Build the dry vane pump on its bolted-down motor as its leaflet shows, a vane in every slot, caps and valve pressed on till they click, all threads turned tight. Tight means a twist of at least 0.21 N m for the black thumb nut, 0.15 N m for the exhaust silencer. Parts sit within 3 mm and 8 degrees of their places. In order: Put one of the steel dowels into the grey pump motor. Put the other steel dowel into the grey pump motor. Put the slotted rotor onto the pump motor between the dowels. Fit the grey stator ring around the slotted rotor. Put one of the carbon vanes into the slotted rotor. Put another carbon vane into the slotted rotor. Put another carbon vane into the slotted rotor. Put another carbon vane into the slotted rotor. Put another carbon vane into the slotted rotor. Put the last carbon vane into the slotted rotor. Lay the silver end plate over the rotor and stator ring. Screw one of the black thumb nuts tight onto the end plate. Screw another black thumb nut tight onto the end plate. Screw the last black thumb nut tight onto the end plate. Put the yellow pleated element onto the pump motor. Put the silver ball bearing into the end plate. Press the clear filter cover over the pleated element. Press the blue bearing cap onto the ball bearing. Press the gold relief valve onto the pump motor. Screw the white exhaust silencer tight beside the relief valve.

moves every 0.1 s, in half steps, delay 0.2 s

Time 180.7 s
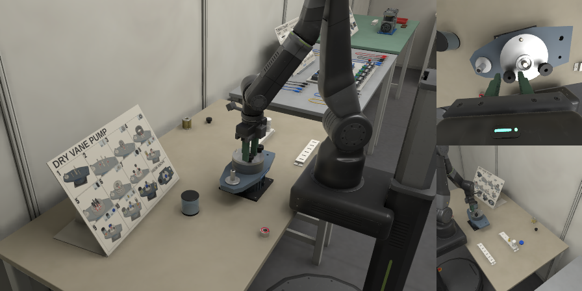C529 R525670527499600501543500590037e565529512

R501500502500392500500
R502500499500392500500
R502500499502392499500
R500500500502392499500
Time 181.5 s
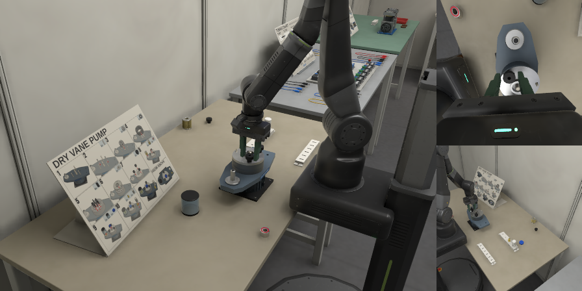C529 R525670527500600500410500544037e565529512

R500500500500392500500
R500500500502392499500
R501500502502392499500
R503500501500392500500
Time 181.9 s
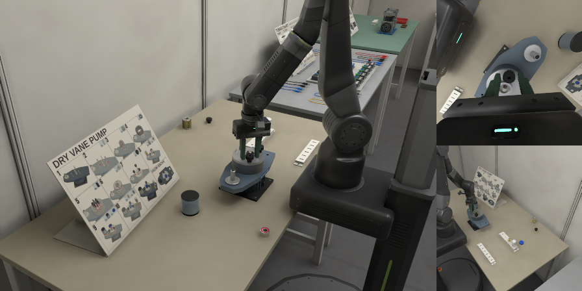C529 R525670527500600500407500463037e565529512

R502498499499392498500
R500498500500400500478
R500500500500438500500
R503500501500476500500
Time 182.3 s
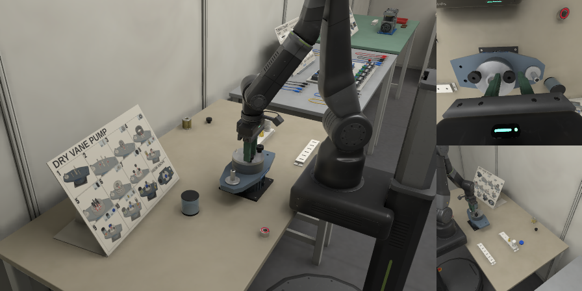C529 R525670527500600501472500404037e565529512

hold
hold
hold
hold
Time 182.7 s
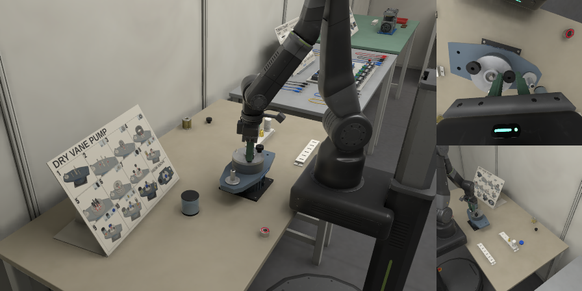C529 R525670527500600501483500402027e565529512

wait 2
R500500500500546500500
R500500500500592500500
R500500500500606500500
R500500500500608500500
R500500500501608502500
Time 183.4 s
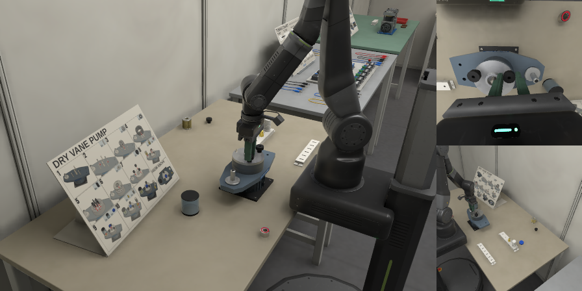C529 R525670527500600501441501419027e565529512

R500500500501608502500
R500500500499608503500
R500500500499608503500
R500500500499608503500
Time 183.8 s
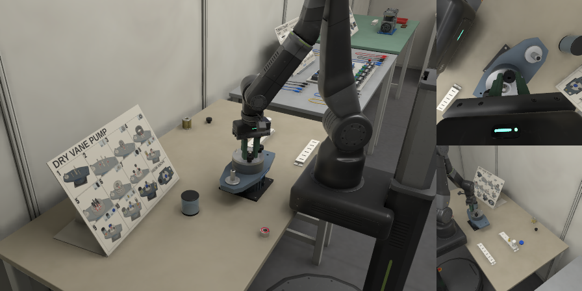C529 R525670527500600501401500489027e565529512

R500500500501608502500
R500500500501608502500
R500500500501608502500
R500500500499608503500
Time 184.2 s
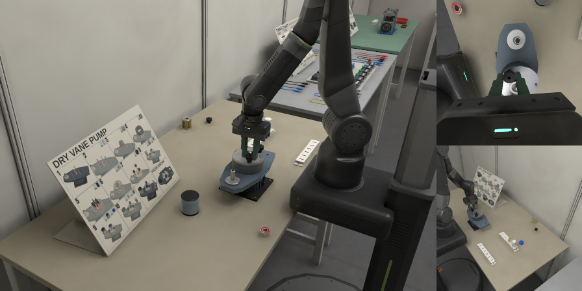C529 R525670527500600501418500558027e565529512

R500500500501608502500
R500500500501608502500
R500500500501608502500
R500500500501606502500
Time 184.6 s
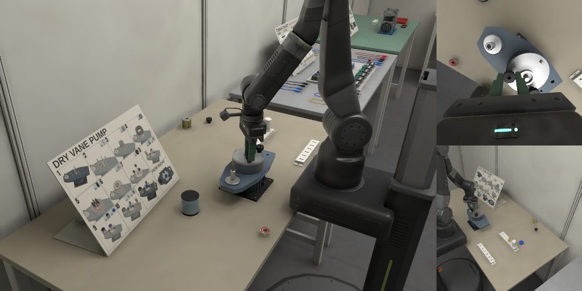C529 R525670527500600500498500600027e565529512

R500500500501606502500
R500500500500608500500
R500500500500608500500
R500500500501608502500
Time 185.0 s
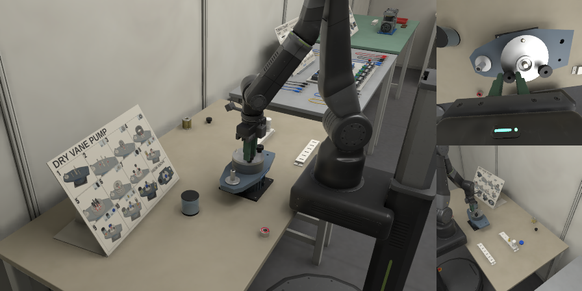C529 R525670527500600501572500569027e565529512

R500500500501608502500
R500500500499608503500
R500500500499608503500
R500500500501608502500
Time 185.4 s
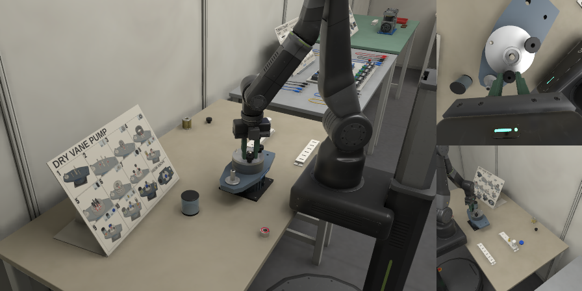C529 R525670527500600501600500493027e565529512

R500500500501608502500
R500500500501608502500
R500500500501600502510
R500500500501564502500
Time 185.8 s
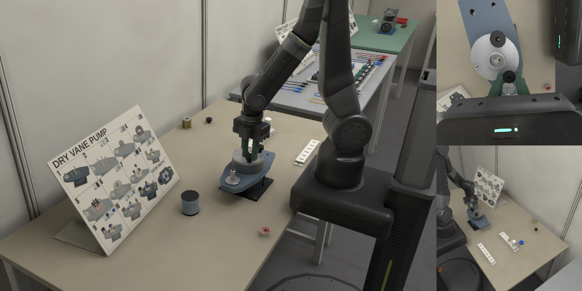C529 R525670527501600500562500422027e565529512

R500500500501524502500
hold
R500500500501500502500
hold
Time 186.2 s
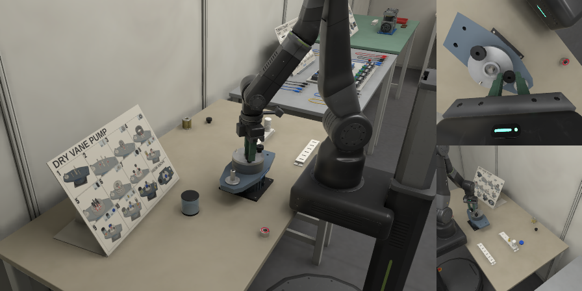C529 R525670527501600500527500404027e565529512

hold
hold
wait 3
R503500501
hold
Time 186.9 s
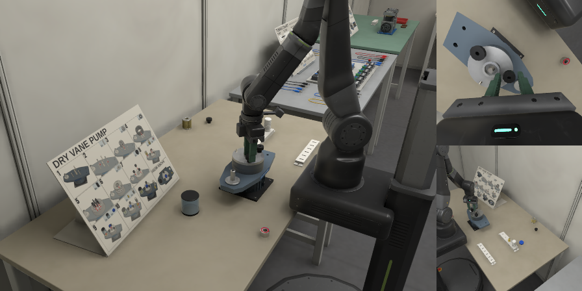C529 R525670527500600500527500404037e565529512

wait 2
R500498500500452500500
R500498500500402500500
R502500499500386500500
R503500501500384500500
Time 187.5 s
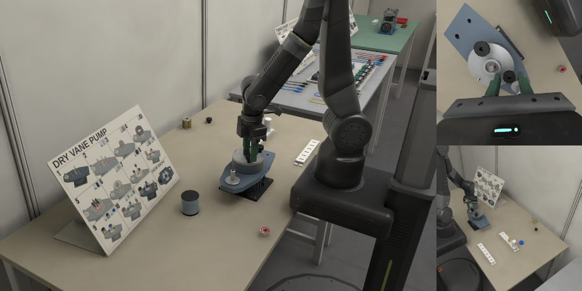C529 R525670527500600500560500420037e565529512

R501500502502384499500
R500498500502384499500
R502498499499384498500
R502500499499384498500
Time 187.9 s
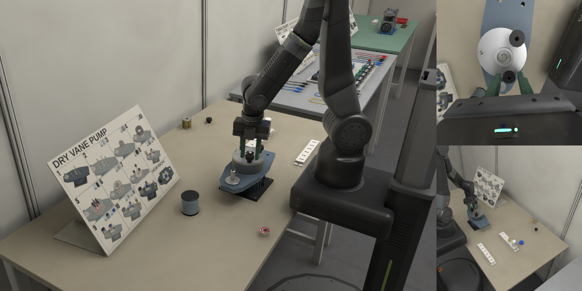C529 R525670527500600501600500497037e565529512

R501500502500384500500
R501500502500384500500
R500498500500384500500
R500498500502384499500
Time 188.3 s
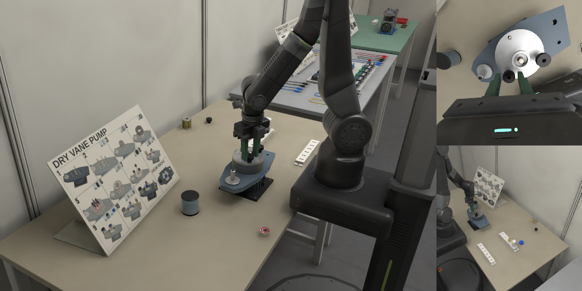C529 R525670527500600500573500568037e565529512

R502500499502384499500
R502500499499384498500
R501500502499384498500
R501500502500384500500
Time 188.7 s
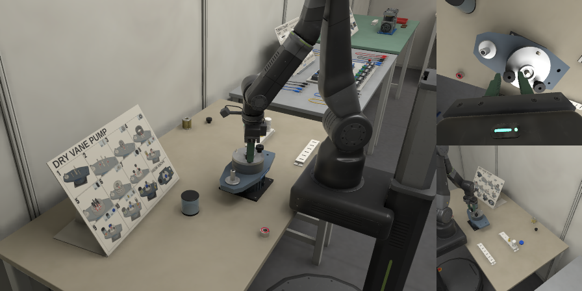C529 R526670527500600500482500598037e565529512

R502498499500386500500
R502498499502386499500
R500500500502384499500
R500500500500384500500
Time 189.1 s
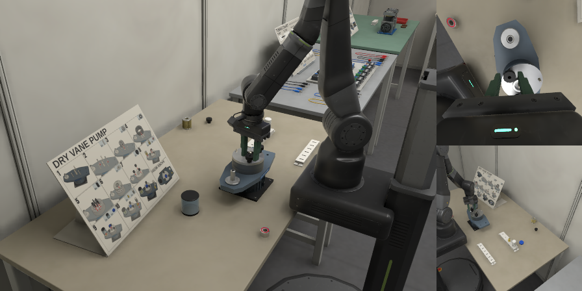C529 R526670527500600501412500548037e565529512

R501500502500384500500
R501498502500384500500
R500498500500384500500
R500500500500384500500
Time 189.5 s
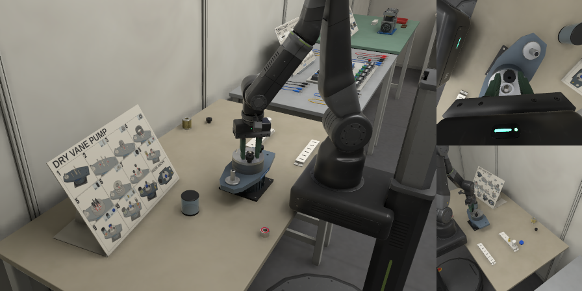C529 R525670527500600501404500472037e565529512

R502500499502384499500
R503500501502392499479
R503498501500432500500
R500498500500476500500
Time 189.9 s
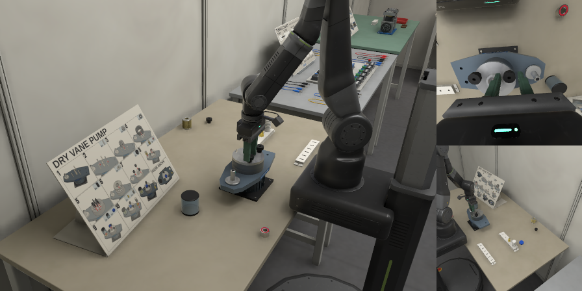C529 R525670527500600501470501405037e565529512

R500500500500494500500
hold
hold
hold
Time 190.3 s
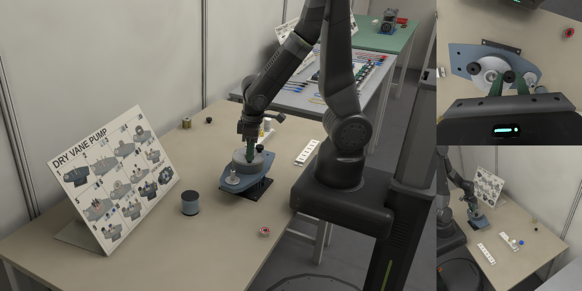C529 R526670527500600501482501402027e566529512

hold
R500500500500550500500
R500500500498600501500
R501500502498614501500
R501500502500616500500
R501500502501616502500
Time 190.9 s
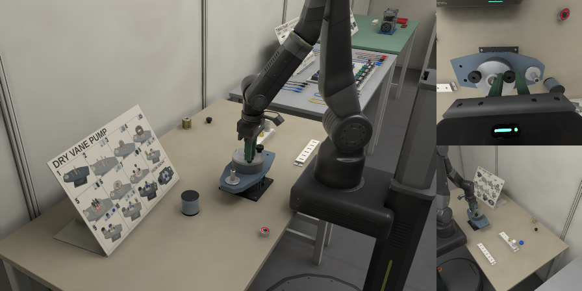C529 R525670527500600501438500422027e565529512

R501500502501616502500
R501500502499616503500
R501500502499616503500
R503500501501616502500
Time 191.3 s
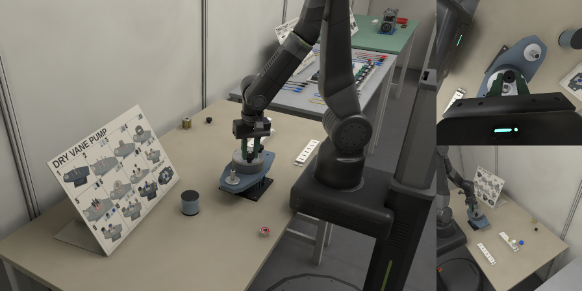C529 R525670527500600501401500488027e565529512

R503500503501616502500
R503500503501616502500
R503500501500616500500
R503500501500616500500
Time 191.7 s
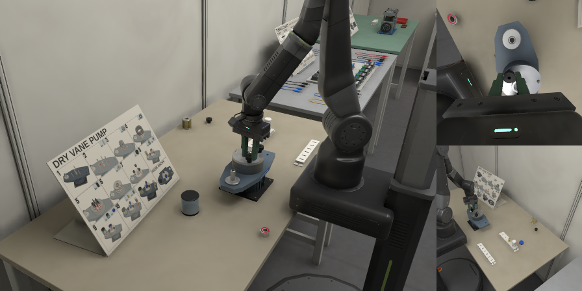C529 R525670527500600500437500578027e565529512

R504500501500616500500
R504500501500616500500
R504500501501616502500
R504500501501616502500
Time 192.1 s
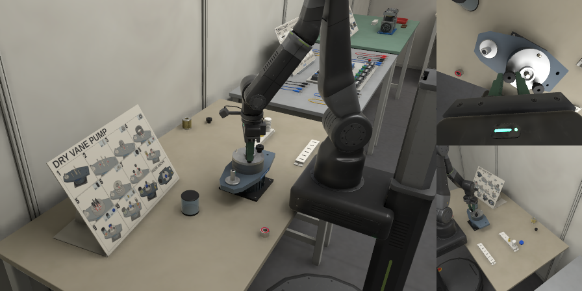C529 R525670527500600500521500598027e565529512

R504500501500616500500
R504500499498616501500
R504500499498616501500
R502500499498616501500
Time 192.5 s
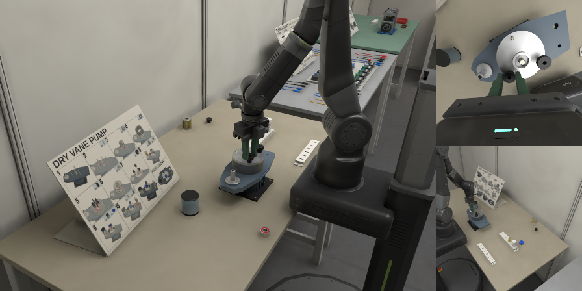C529 R525670528500600501589500545027e565529512

R502500499499616503500
R502500499499616503500
R502500499499616503500
R502500499501616502500
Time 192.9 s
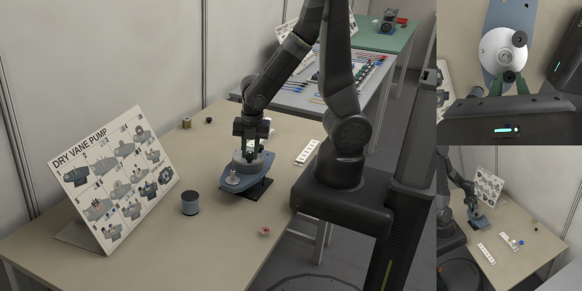C529 R525670528500600501591500459027e565529512

R500500500501608502510
R500500500501568502500
R500500500501526502500
hold
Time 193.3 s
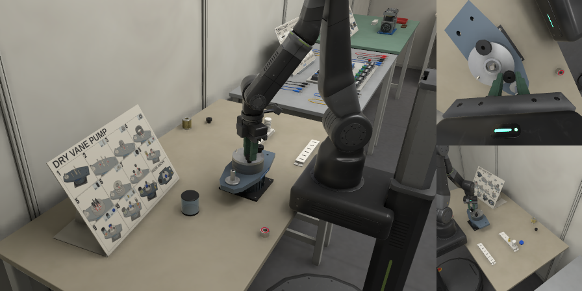C529 R526670527500600500532500405027e565529512

hold
hold
hold
hold
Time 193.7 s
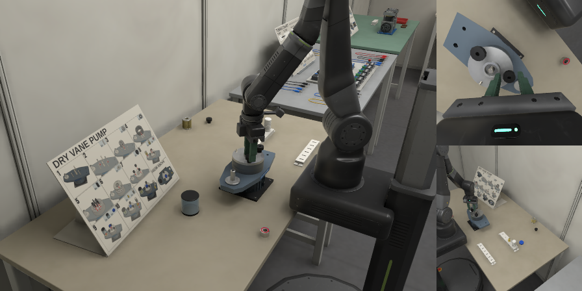C529 R525670527500600500527501404037e565529512

R500500500500450500500
R500500500499402498500
R503500501501386497500
R503500501500384500500
R502500499500384500500
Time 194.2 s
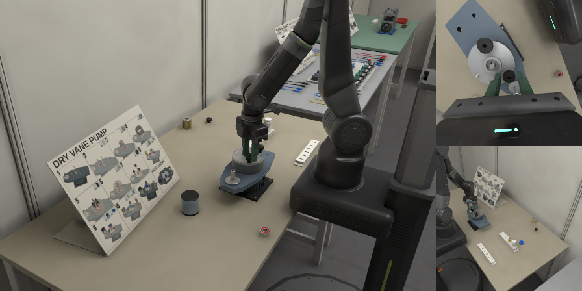C529 R525670527500600500569500427037e565529512

R500500500500384500500
R500500500500384500500
R501498502500386500500
R503498501499386498500
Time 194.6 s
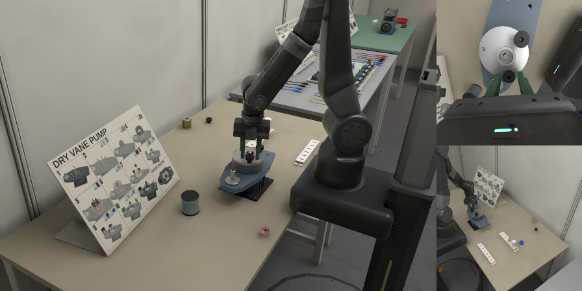C529 R525670527500600501600500508037e565529512

R500500500501384497500
R500500500500384500500
R502500499500384500500
R503500501500384500500
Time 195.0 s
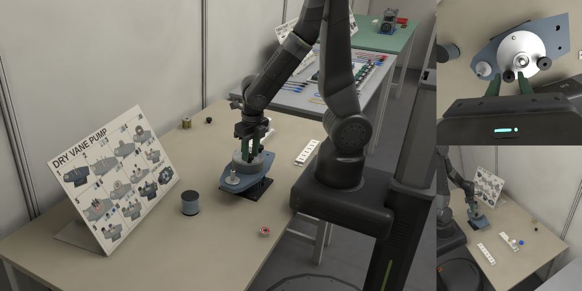C529 R525670527500600501557499582037e565529512

R500500500500384500500
R500498500500386500500
R500498500502386499500
R501500502502384499500
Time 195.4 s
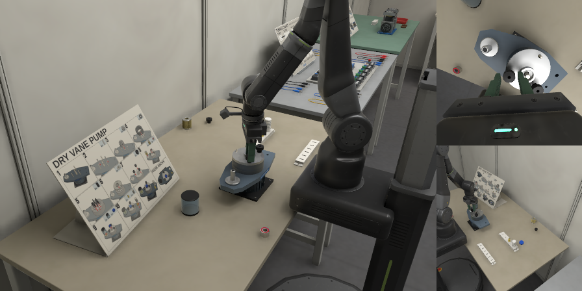C529 R525670527500600500471500596037e565529512

R503500501500392500479
R503500501500432500500
R500500500500474500500
R500500500
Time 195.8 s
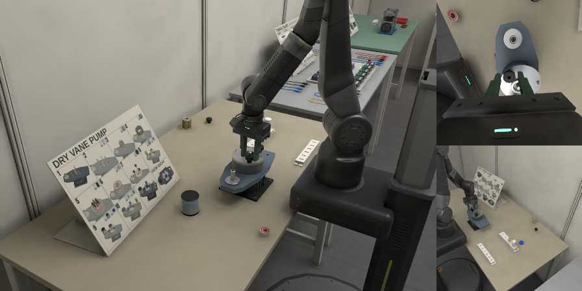C529 R525670527500600500411499545037e565529512

hold
hold
hold
hold
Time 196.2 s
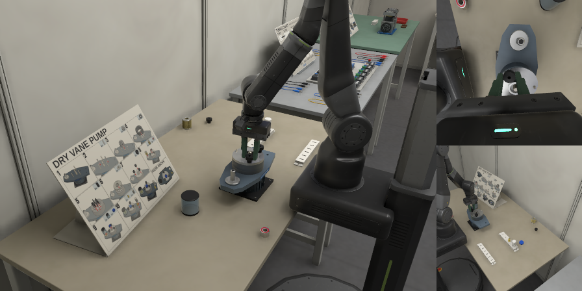C529 R525670527500600500408499540026e565529512

R502500499500548500500
R502500499500598500500
R502500499500614500500
R503500501500614500500
R503500501500614500500
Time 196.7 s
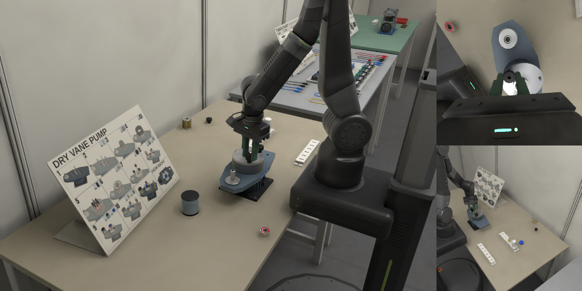C529 R525670527500600501437499578026e565529512

R503500501501614502500
R503500501501614502500
R503500501500606500500
R503500501500566500500
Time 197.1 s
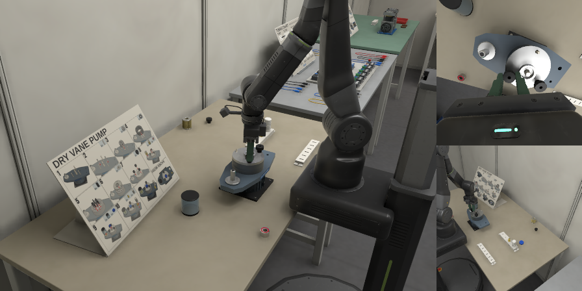C529 R525670527500600501520499598026e565529512

hold
hold
R503500501500500500500
hold
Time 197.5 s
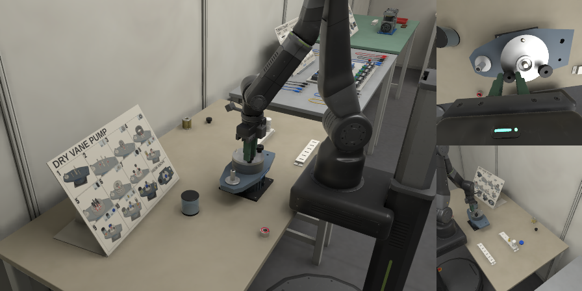C529 R525670527500600501557499582026e565529512

R503500501500502500500
R503500501500518500500
R503500501500534500500
R503500501500540500500
R503500501500540500500
R503500501500530500500
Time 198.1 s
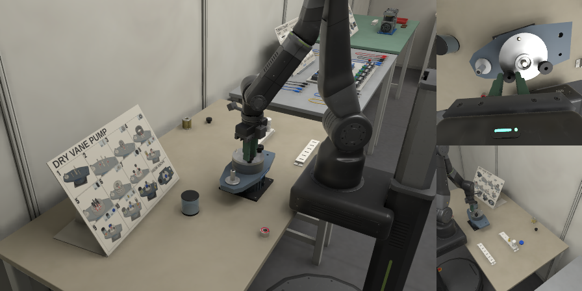C529 R525670527500600501571499571026e565529512

R503500501500520500500
R503500501500516500500
R503500501500514500500
R503500501500514500500
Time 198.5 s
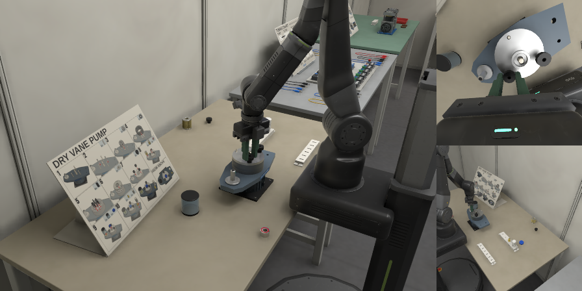C529 R525670527500600501583500556026e565529512

R503500501500494500500
hold
hold
hold
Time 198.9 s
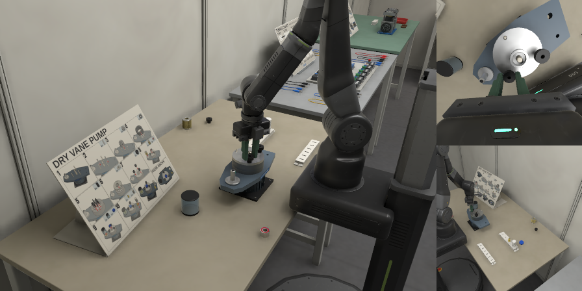C529 R525670527500600501585500553026e565529512

hold
R503500501500516500500
R503500501500534500500
R503500501500542500500
R503500501500544500500
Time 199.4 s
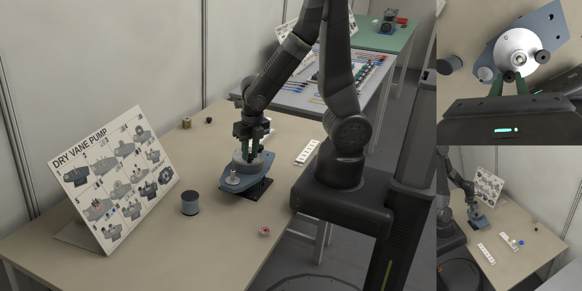C529 R525670527500600501587500549026e565529512

R501500502500544500500
R501500502500544500500
R503500501500544500500
R502500499500544500500
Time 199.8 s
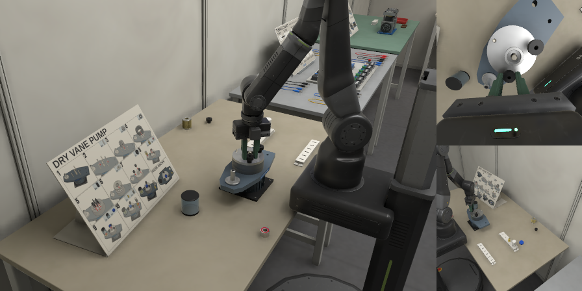C529 R525670527500600500599500516026e565529512

R502500499500544500500
R503500501500542500500
R503500501500526500500
hold
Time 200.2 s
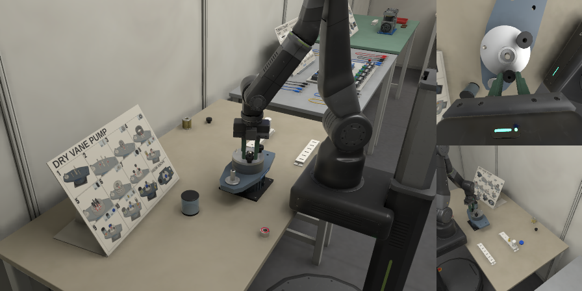C529 R525670527500600500599500484027e565529512

hold
R503500501500502500510
hold
hold
hold
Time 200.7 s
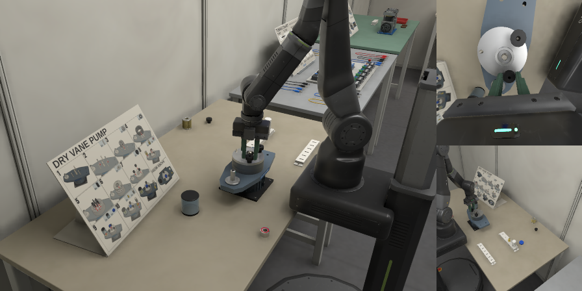C529 R525670527500600500597500477027e565529512

R500494500
R499474503
R496456514500498500500
R489460548500482500500
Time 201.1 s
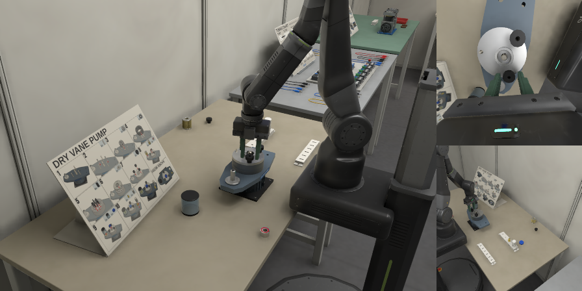C529 R525668527500600500597500476037e568529512

R479478581500464500511
R472502603500448500500
R469520614502438499500
R467528621502436499500
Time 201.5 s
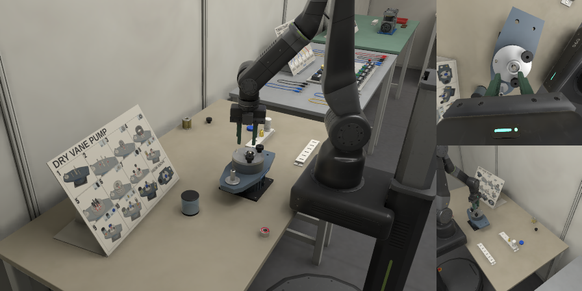C529 R521663543500600500600500501037e568529518

R468528623500436500500
R470528622501438502500
R470530622503438501500
R468530623503438501500
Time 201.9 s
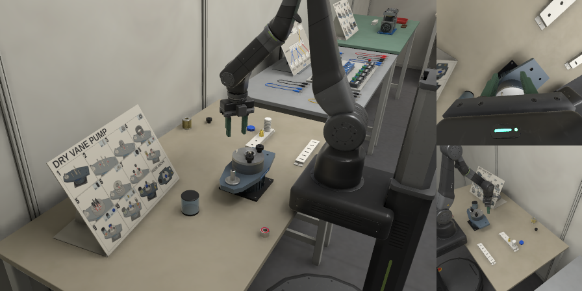C529 R514669570500600499588501547048e553535533

R467528621502438499500
R469528620502440499500
R469528620503440501500
R470528622503438501500
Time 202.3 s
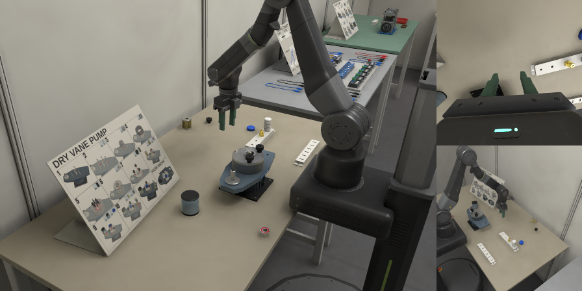C529 R506675597500600499557501582048e543546550

R469528620502438499500
R467530621502440499500
R467528621503440501500
R469528619501440502500
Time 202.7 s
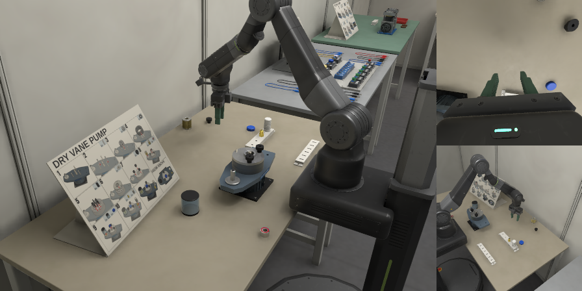C529 R500681621500600499519501598048e538556563

R468528617501440502500
R469526614503442501500
R474524602503448501500
R481518574502462499500
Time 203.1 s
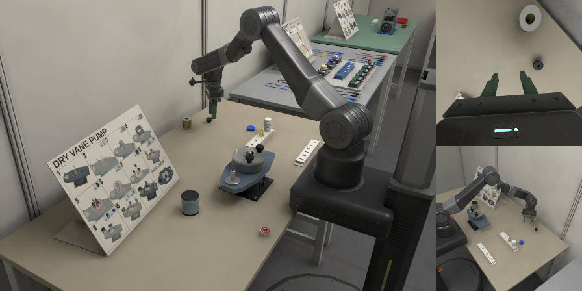C529 R493687647500600499473501596048e533574580

R488510544502476499500
R493502517
hold
R499498498
